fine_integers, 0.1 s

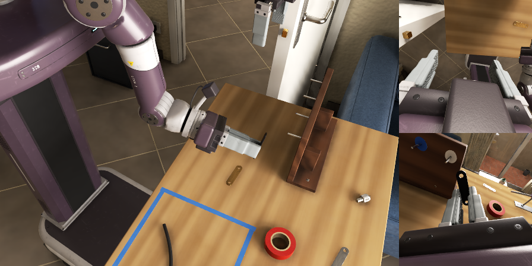R 529 84 120, 94 24 -25, 33 -82 47, 15. L 446 293 270, 0 0 -100, 0 -100 0, 94. Base. Camera 674 -374 702, -34 56 -75, 85 53 1
52855,8429,12003,22031,8698,18185,1508,44620,29332,26985,31409,0,-23,9400,0,0,0

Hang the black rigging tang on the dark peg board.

53074,12147,10814,22815,4239,20937,0,44623,29321,26974,31406,-1,-33,9400,5,-2,7
